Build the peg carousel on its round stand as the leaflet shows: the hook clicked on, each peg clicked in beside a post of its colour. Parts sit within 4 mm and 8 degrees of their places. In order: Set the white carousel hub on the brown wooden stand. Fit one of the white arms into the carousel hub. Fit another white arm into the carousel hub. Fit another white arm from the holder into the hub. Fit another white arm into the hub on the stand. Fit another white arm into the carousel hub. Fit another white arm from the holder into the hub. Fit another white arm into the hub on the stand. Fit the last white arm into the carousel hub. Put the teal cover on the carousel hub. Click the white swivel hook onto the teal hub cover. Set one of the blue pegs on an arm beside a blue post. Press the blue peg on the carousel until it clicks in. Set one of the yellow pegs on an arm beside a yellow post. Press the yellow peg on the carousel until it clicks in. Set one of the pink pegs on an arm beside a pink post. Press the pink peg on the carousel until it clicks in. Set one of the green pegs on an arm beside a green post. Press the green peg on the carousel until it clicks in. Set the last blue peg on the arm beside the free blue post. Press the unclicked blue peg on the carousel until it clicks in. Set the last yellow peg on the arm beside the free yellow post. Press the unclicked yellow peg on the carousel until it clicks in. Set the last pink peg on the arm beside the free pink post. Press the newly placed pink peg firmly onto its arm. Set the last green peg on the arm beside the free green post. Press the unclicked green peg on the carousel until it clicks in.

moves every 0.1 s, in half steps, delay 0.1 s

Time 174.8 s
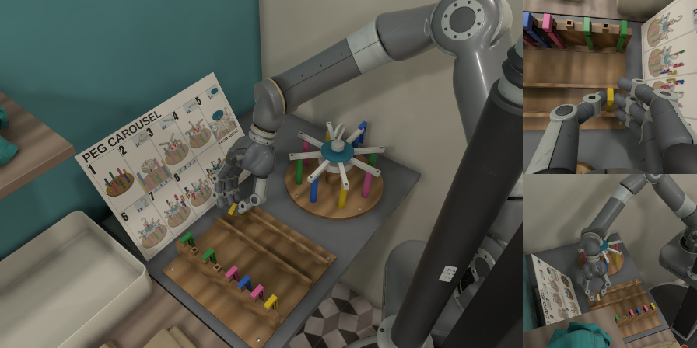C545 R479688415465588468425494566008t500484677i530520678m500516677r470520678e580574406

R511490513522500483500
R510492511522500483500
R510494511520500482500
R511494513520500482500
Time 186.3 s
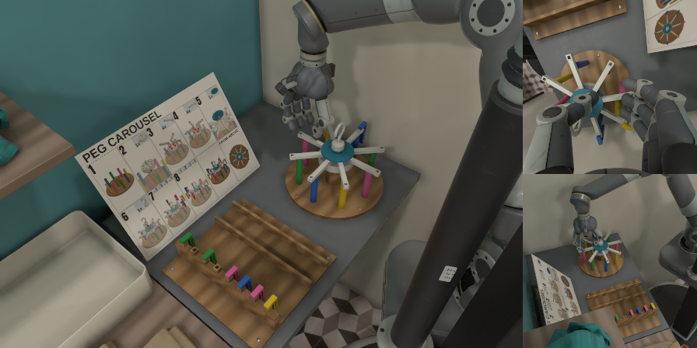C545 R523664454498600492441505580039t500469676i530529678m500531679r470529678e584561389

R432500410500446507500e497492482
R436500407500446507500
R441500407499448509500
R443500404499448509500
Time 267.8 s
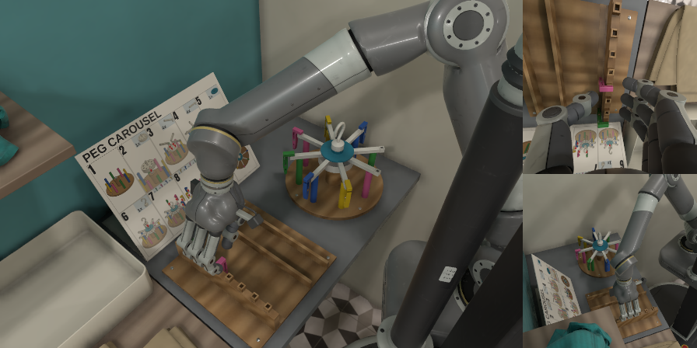C545 R472678374490599487440483422038t500468676i530530678m500529678r470530678e567564385

Re489486459
Re490486462
Re490488462
Re489490463
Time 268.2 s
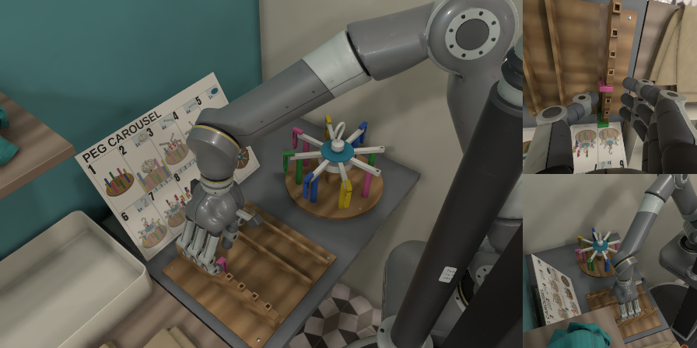C545 R472678374489599487440483422038t500468676i530530678m500529678r470530678e565561376

Re491492464
Re492494470
hold
hold
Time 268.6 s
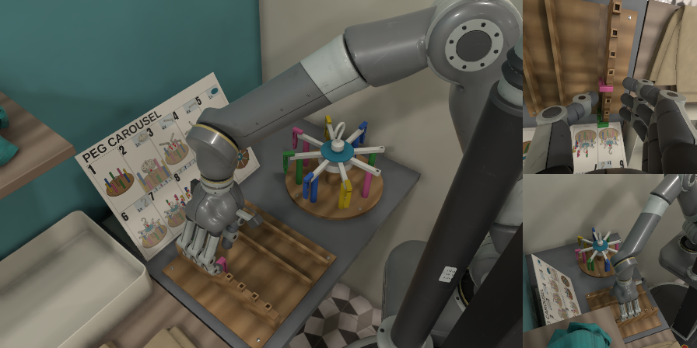C545 R472678374489599487440483422038t500468676i530530678m500529678r470530678e563559368

hold
hold
hold
R501500503 B499500500
R502500508 B496500500
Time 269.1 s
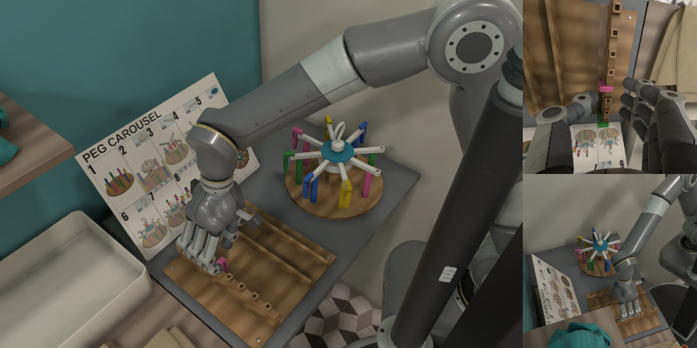C545 R472678374489599487440483422038t500468676i530530678m500529678r470530678e562559368

R504500514 B493500500
R505498519 B490500500
R505498524 B488500500
R506500525 B487500500
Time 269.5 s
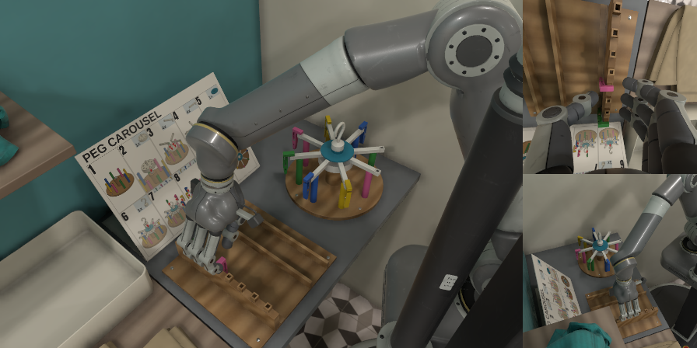C545 R472678374489599487440483422038t500468676i530530678m500529678r470530678e562559366

R506500525 B487500500
R505500526 B487500500
R506500525 B487500500
R505500519 B489500500
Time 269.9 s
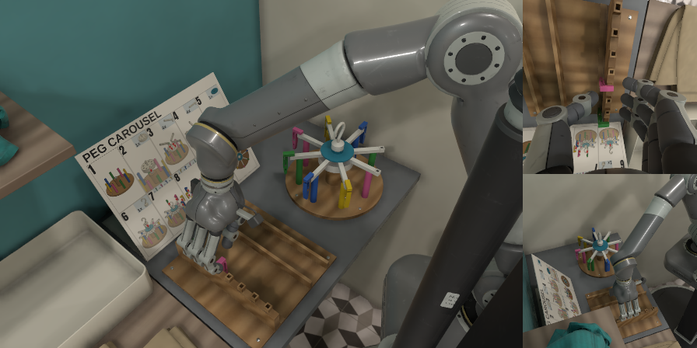C545 R472678374489599487439483422038t500468676i530530678m500529678r470530678e561559363

R504498514 B492500500
R503498511 B495500500
R503500506
hold
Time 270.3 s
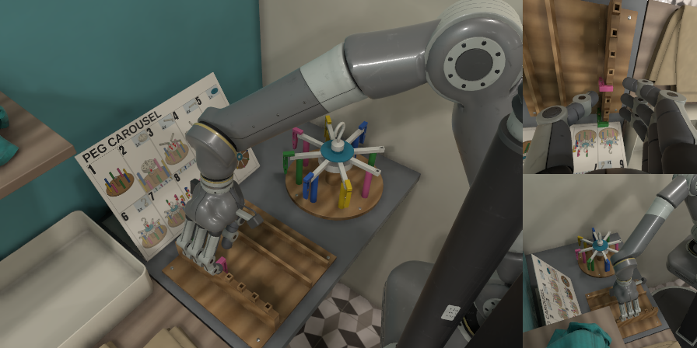C545 R472678374489599487439483422038t500468676i530530678m500529678r470530678e561559360

R500500500
hold
hold
hold
R500516500
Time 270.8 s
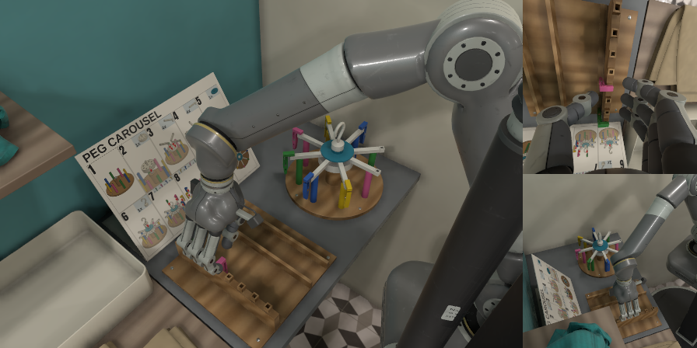C545 R472678374489599487439483422038t500468676i530530678m500529678r470530678e561560360

R501532498
R501536498500502500500
R500530500
R500522500
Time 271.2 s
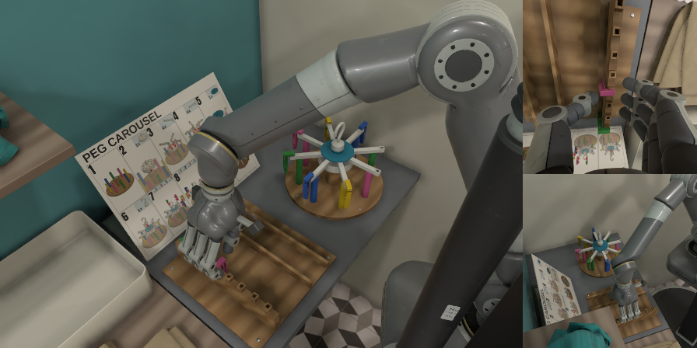C545 R472683374490599487439483423038t500468676i530530678m500529678r470530678e559561362

R500520500
hold
hold
hold
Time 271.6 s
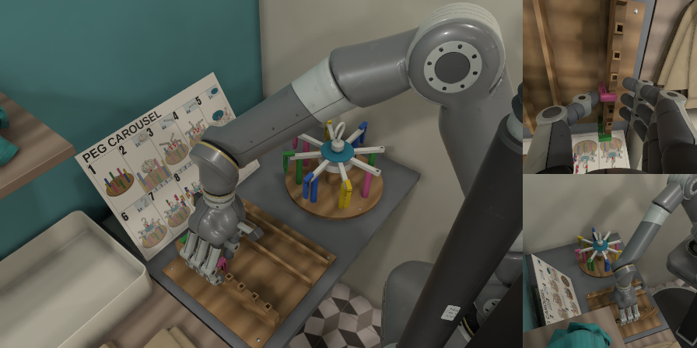C545 R471687374490599487439483423038t500468676i530530678m500529678r470530678e557562363

hold
Rt500507500m500495501
Rm500496501
Rt500506500m500496501
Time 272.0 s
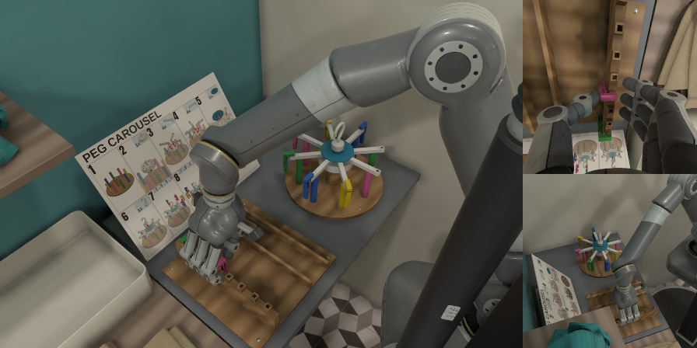C545 R471687374489599487439483423033t500471676i530530678m500527679r470530678e557562363

Rt500504500m500496501
Rt500506499m500496501
R501500498t500508498m500495500
Rt500509498m500494500
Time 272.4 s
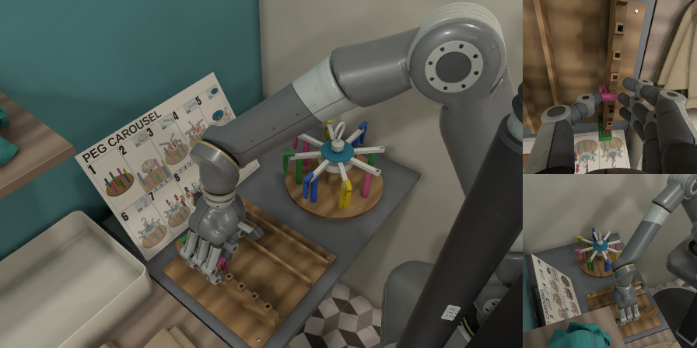C545 R472687374489599487439483423027t500474676i530530678m500524680r470530678e557562363

Rt500509497
hold
hold
R499480497
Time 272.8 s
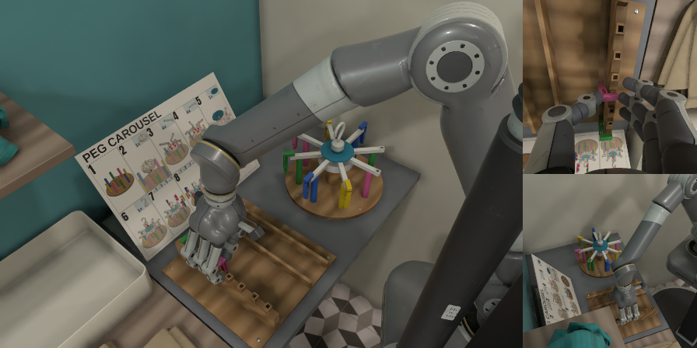C545 R472687374489599487439483423025t500476676i530530678m500525681r470530678e558562363

R499454497t500507497m500493498
R498424499500508500500
R502404501501518498500
R512394507501530498500
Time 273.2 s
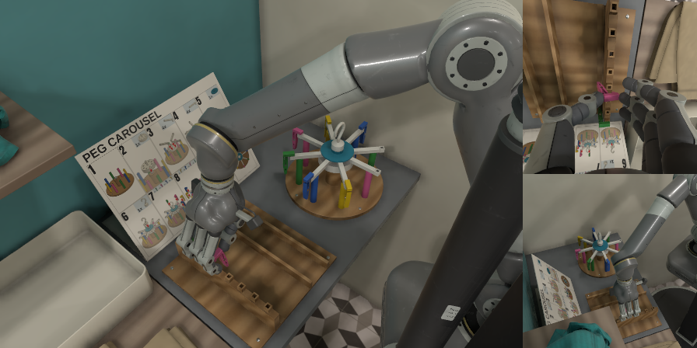C545 R472675374489599488435483425025t500478675i530530678m500526682r470530678e561559360

R527394513503540499500
R551412528503546499500
R574438541503546499500
R588466551503544499500
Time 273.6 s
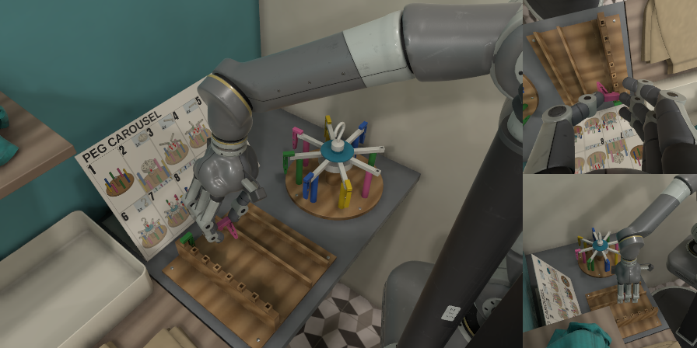C545 R480654379486599494416485448025t500478675i530530678m500527682r470530678e573552349

R598486555503540499500
R599498556500538500500
R598500557502538501500
R600500558502536501500
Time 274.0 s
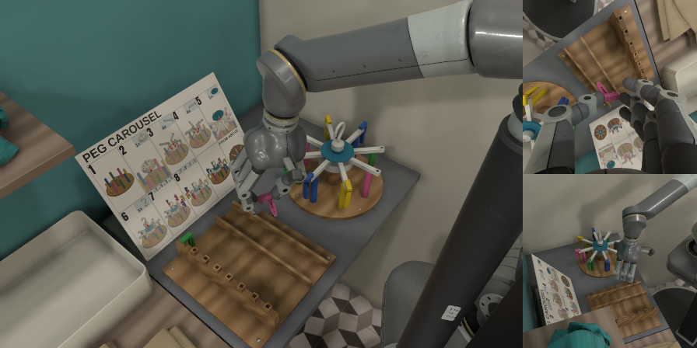C545 R501651391484599500404484477025t500478675i530530678m500527682r470530678e586548338

R599500556502536501500
R598502555501536503500
R598502555501536503500
R598500557501536503500
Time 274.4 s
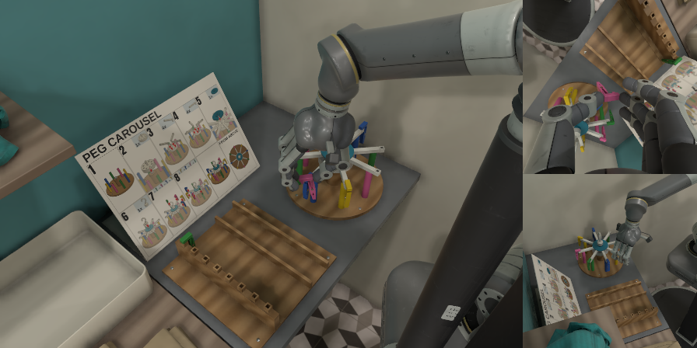C545 R523651403482598505402481504025t500478675i530530678m500527682r470530678e594547330

R598500557501536505500
R598500557501536505500
R599500556500536504500
R599500556500536504500
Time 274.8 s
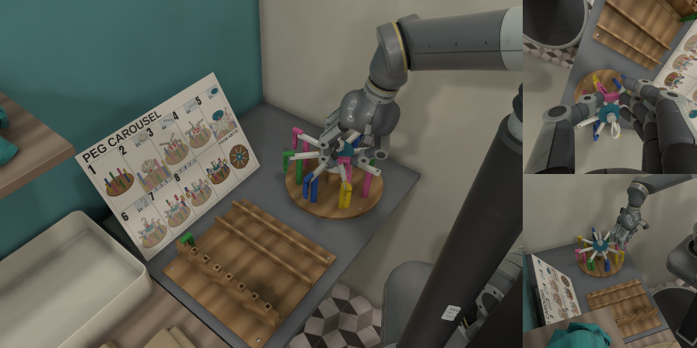C545 R545651416479597511408477531025t500478675i530530678m500527682r470530678e598547325

R597502556501536505500
R591510551500536507500
R577520543500534507500
R545538526500524504500
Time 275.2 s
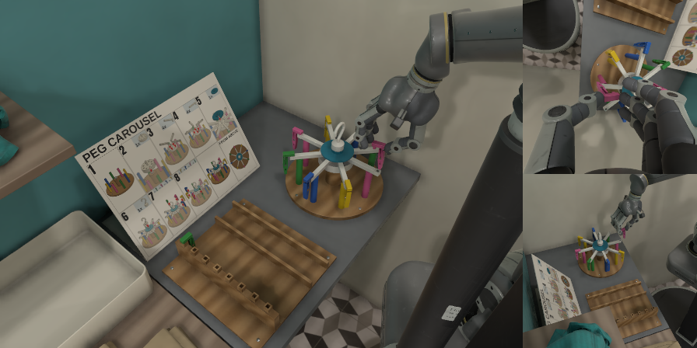C545 R566652428477596516421472555025t500478675i530530678m500527682r470530678e598547327

R514554508502512501500
R498560499
R497558498
R500552500
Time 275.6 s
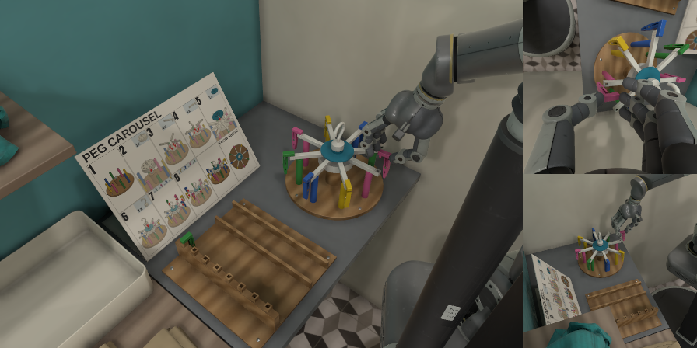C545 R569664430478596519426471561025t500478675i530530678m500527682r470530678e597547332

R500542500500500500500
R499524497
hold
hold
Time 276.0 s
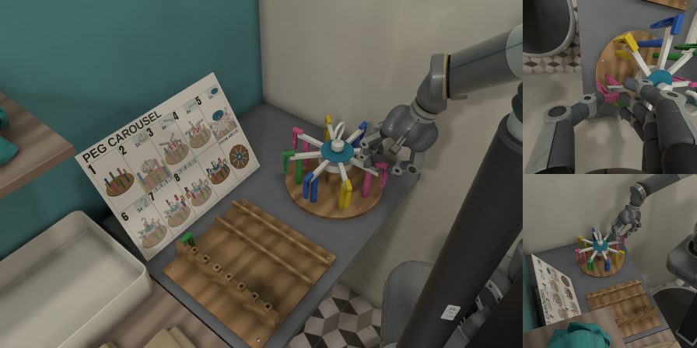C545 R569672430478596518426471561025t500478675i530530678m500527682r470530678e596548338

hold
hold
R501504498502500504500
R502510497508502507500
R504510498508502507500
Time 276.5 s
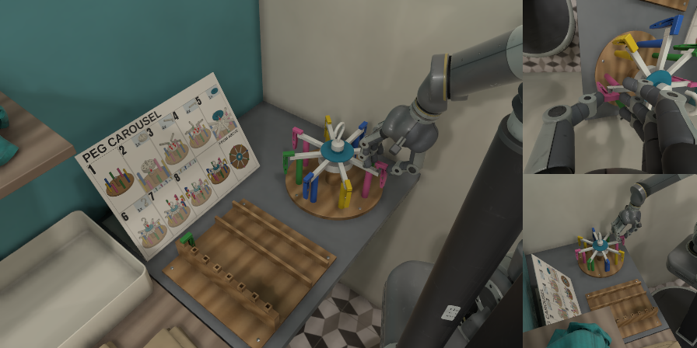C545 R569672430477595519427470561025t500478675i530530678m500527682r470530678e596548337

R504508498
R500508500
R499508502
R499506502
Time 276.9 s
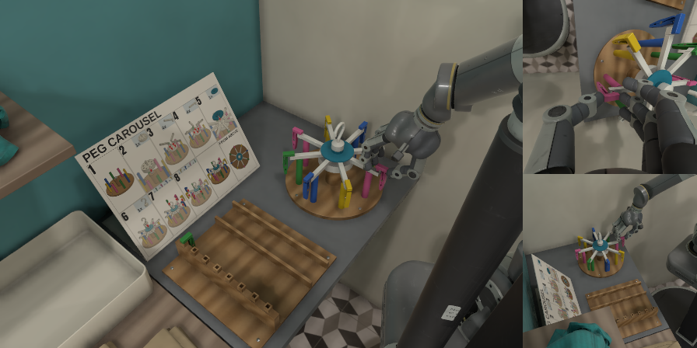C545 R569674429474594523428466560025t500478675i530530678m500527682r470530678e596548337

R502506501
R500506500
R499508497
R499506497
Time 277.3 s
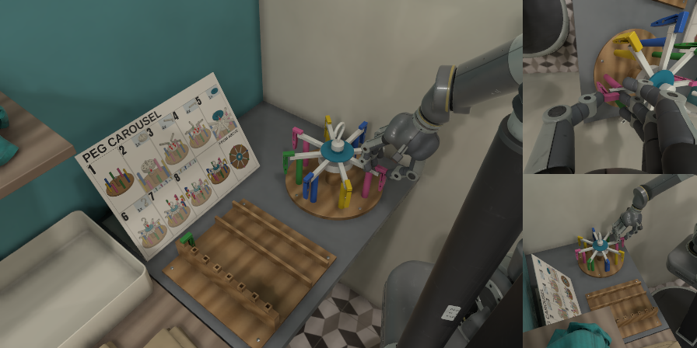C545 R569675430474594523428466560025t500478675i530530678m500527682r470530678e596548338

hold
hold
Rt500498501m500495499
R500498500t500499500m500499500
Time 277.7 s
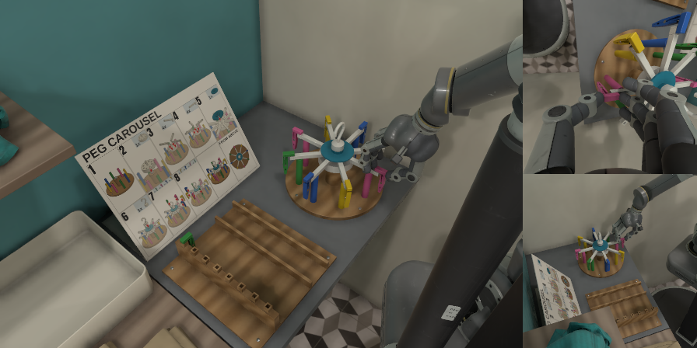C545 R569676429474594523428466560025t500478675i530530678m500527682r470530678e596548338

Ri500501500m500501500r500501500
R500496500t500499500i500503500m500503500r500503500
R500480500t500497500i500505500m500504500r500505500
R495464504498502499500t500493500i500505500m500506499r500505500
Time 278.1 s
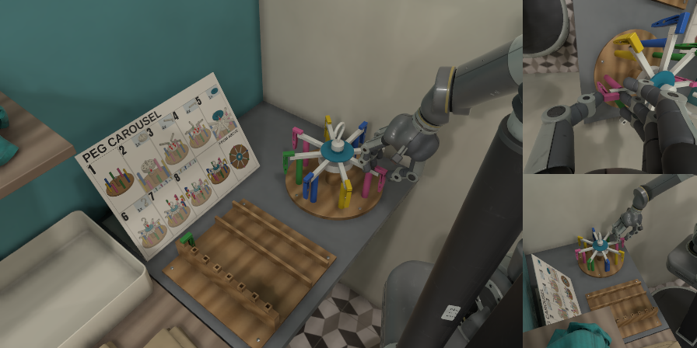C545 R569675429474594523428466560029t500476675i530531678m500529682r470531678e596548338

R478466517493500492500t500493500i500502500m500506497r500501500
R460480532486498485500i500498500m500502497r500497500
R458498536484500484500t500497501i500496500m500499498
R468510527489500487500t500498501m500498499
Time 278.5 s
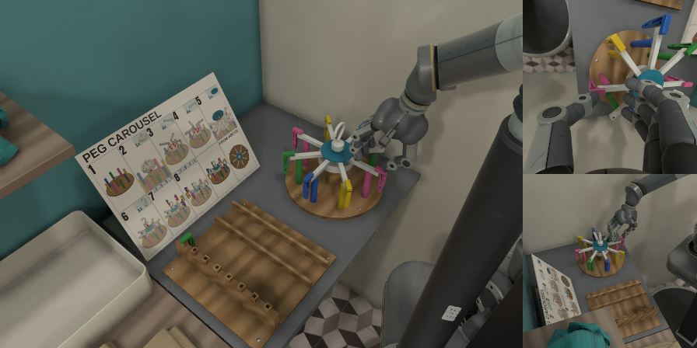C545 R564669434481597516426475562041t500469675i530533678m500533679r470533678e595548340

R480516514m500498499
R489520507498500499500t500499500r500499500
R493522505
R493524505
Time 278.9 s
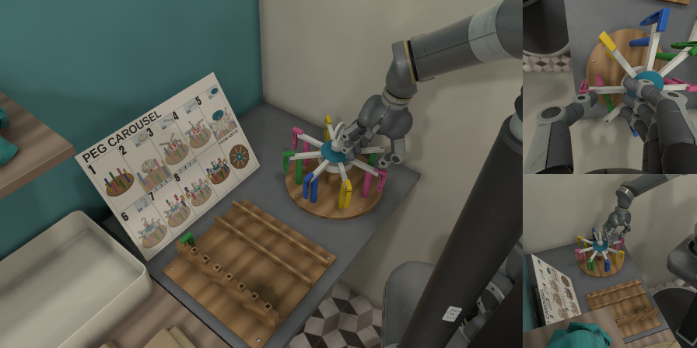C545 R561671437486598512425482564041t500467675i530531678m500531678r470531678e592549349

R494526503
R494528503
Rt500501502
hold
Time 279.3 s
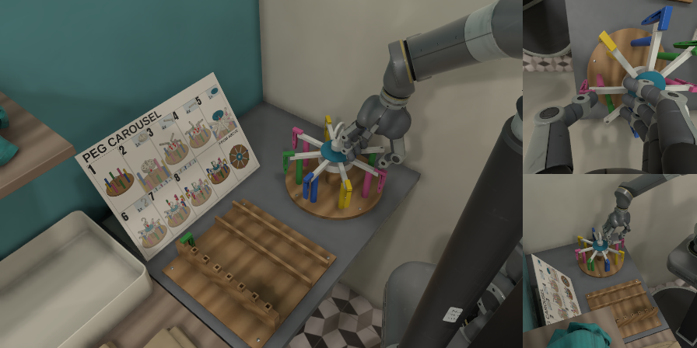C545 R561672437488599511425484564040t500467674i530531678m500531678r470531678e591550350

hold
R494504503t500498502m500499500r500499500
R492480502t500503500i500497499m500496499r500496499
R487446499503506506500t500510497i500494498m500493498r500493498
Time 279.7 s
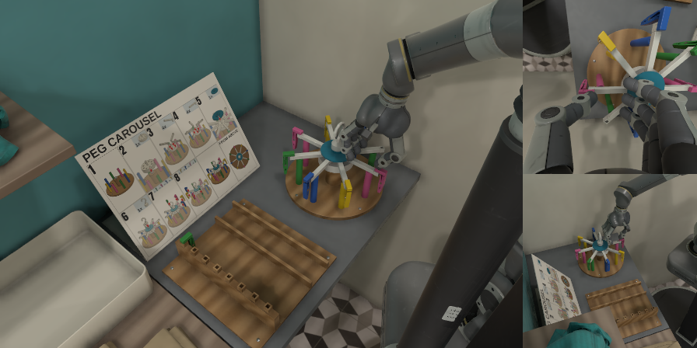C545 R560671437488599510425484564041t500466676i530531678m500531678r470530678e591550350

R478420490501516503500t500515496i500491498m500491498r500492498
R446442473499526502500t500499501i500501501m500502501r500502501
R412480460496534500500i500504502
R397500454494536499500
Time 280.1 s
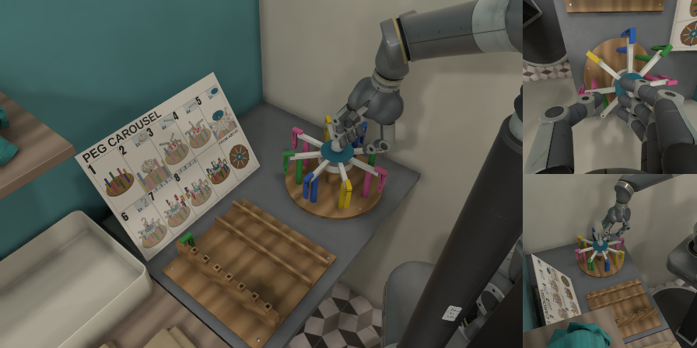C545 R551659433487598512436483574028t500474674i530526677m500526677r470526677e592548342

R395502453496536500500t500496501
R397500454496536500500
R397500454496536500500r500501500
R397500454497536501500
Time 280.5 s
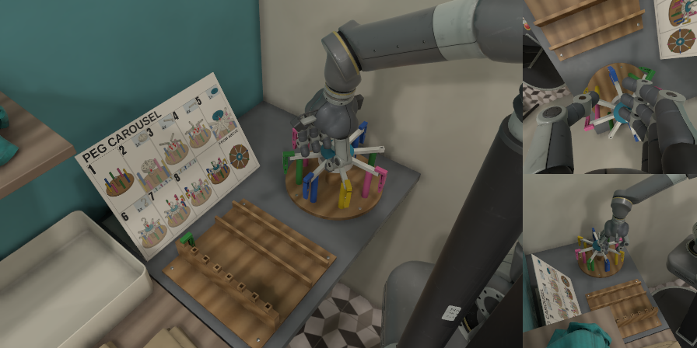C545 R528659423492599511458487590037t500469676i530529678m500529678r470529678e588549343

R398500452497536501500
R397500454497536501500e455510518
R397502454497536501500
R395500453497536501500
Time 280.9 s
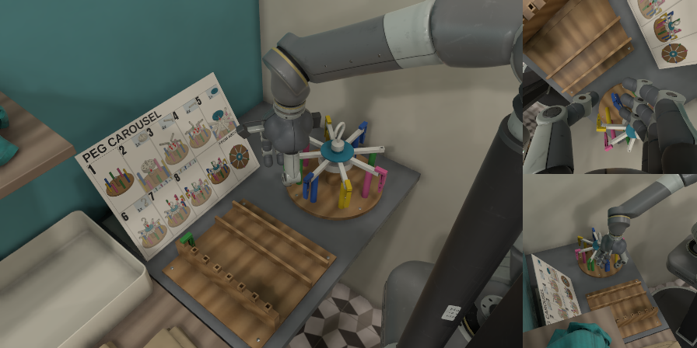C545 R505659413496599511485489598037t500469676i530529678m500529678r470529678e580551348

R399500455497536501500
R399500455497534501500
R397500454498534499500
R398500452500536500500
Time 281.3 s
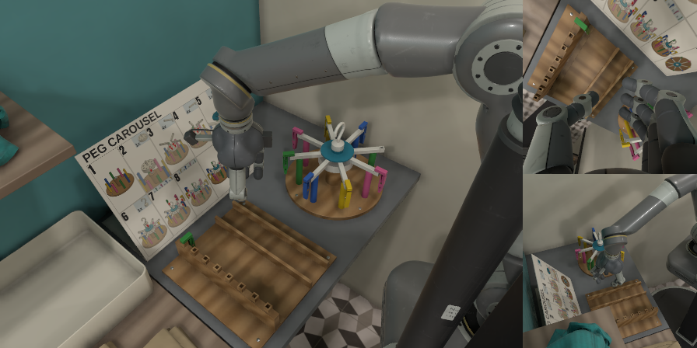C545 R482659403499600510512491599037t500469676i530529678m500529678r470529678e567555352

R397502454500536500500
R399502455500536500500
R401506456500536500500
R410528459500540500500
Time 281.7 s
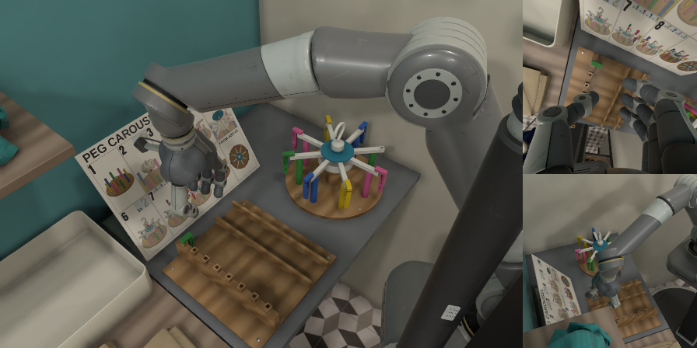C545 R460659393503600509539490592037t500469676i530529678m500529678r470529678e550563355

R427552467500540500500
R459566483502532501500
R489570496502522501500
R503560499502512501500
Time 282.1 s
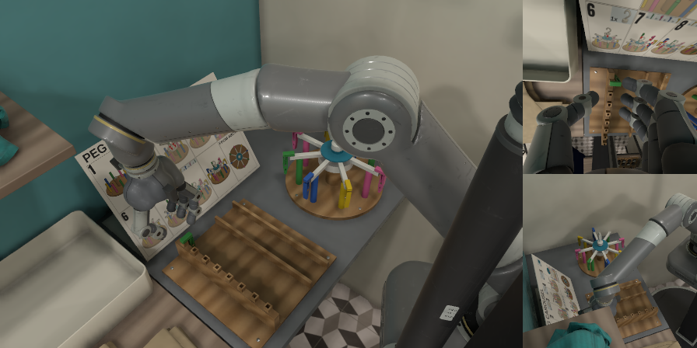C545 R447671387507599508562489578037t500469676i530529678m500529678r470529678e534575354

R502546501
R502522501
hold
R502498501
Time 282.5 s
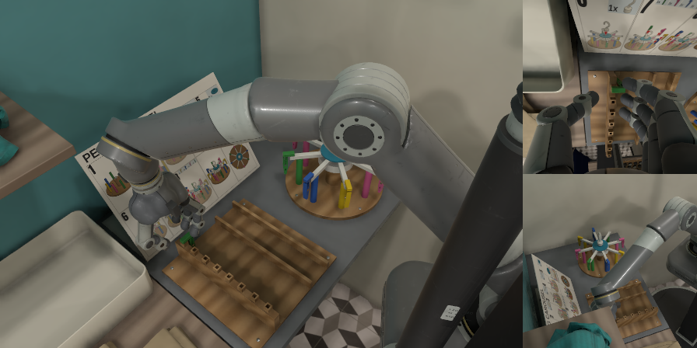C545 R447679387507599509564489576037t500469676i530529678m500529678r470529678e531577355

hold
Rt500508501i500506500m500507500r500506500
Rt500509500i500510501m500509501r500509501
Rt500509500i500510501m500509501r500509501
Rt500510499i500509501m500509501r500509501
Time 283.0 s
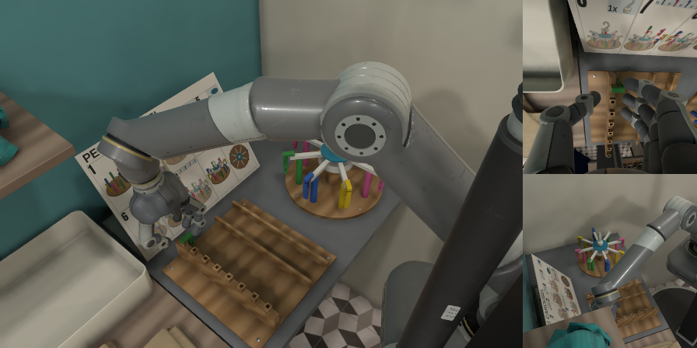C545 R447679387507599509564489576037t500474676i530534678m500534678r470534679e532577355

Rt500510498i500509500m500508500r500508500
Rt500511498i500508500m500507500r500508500
Rt500510498i500508500m500507500r500507500
Rt500509498i500508499m500507499r500507499
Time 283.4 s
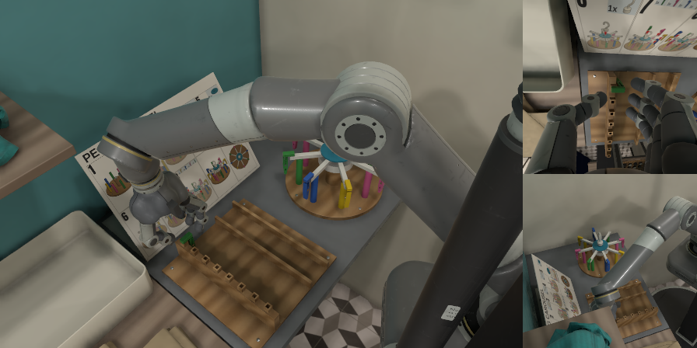C545 R447679387507599509564489576036t500485675i530545679m500544679r470544679e532577355

Ri500507499m500507499r500507499
Ri500507499m500506499r500507499
Rr500506500
Rr500504500
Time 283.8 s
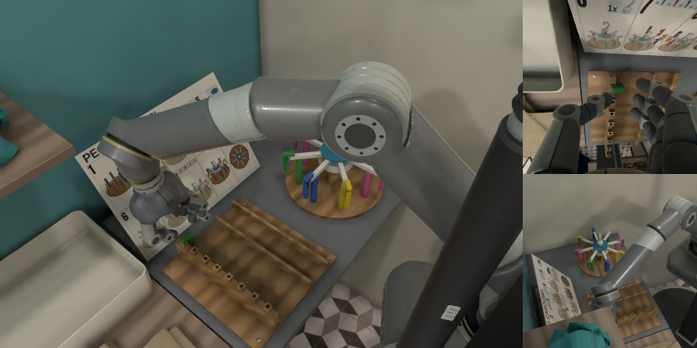C545 R447679387507599509564489576036t500493673i530554678m500552678r470552678e532577355

hold
R500502500m500501500
R500516500
R500530500
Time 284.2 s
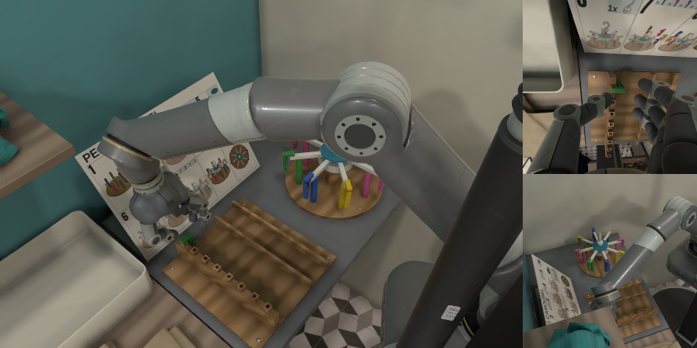C545 R447679387507599509564489576037t500493673i530556678m500554678r470556678e532577355

R501534498
R501530498
R501524498
R500518500
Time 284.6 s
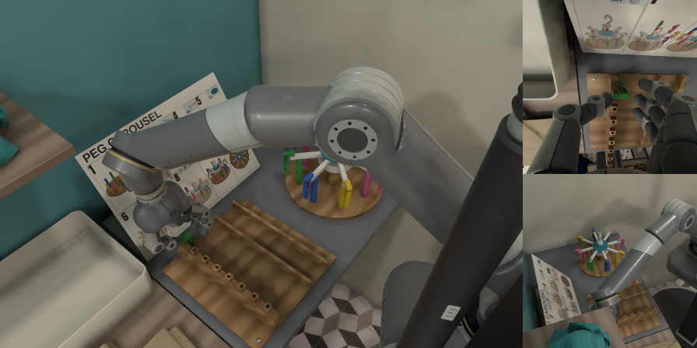C545 R447686387507599509564489576037t500493673i530556678m500554678r470556678e530579356

R500510500
hold
R500500500
hold
Rt500508496m500491500
hold
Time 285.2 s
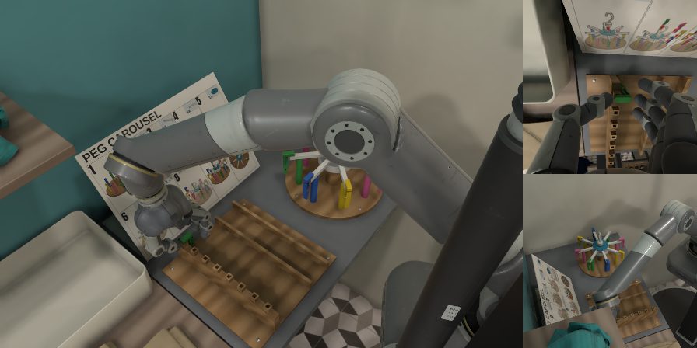C545 R447688387507599509564489576037t500493673i530556678m500554678r470556678e529580356

Rm500491500
Rt500504498m500491500
Rt500504498m500490499
Rm500491499
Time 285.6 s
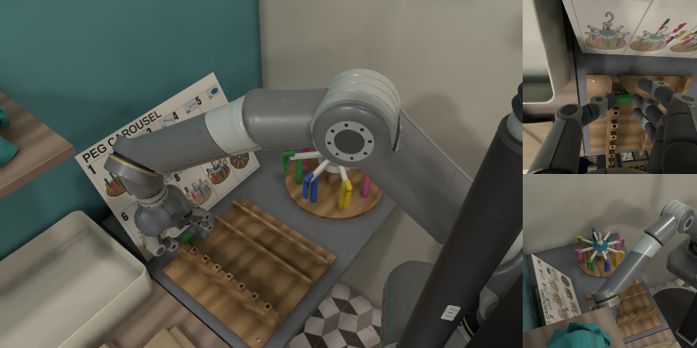C545 R447688387507599509564489576025t500499670i530556678m500547678r470556678e529580356

Rt500505497
hold
Rt500506497
hold
hold
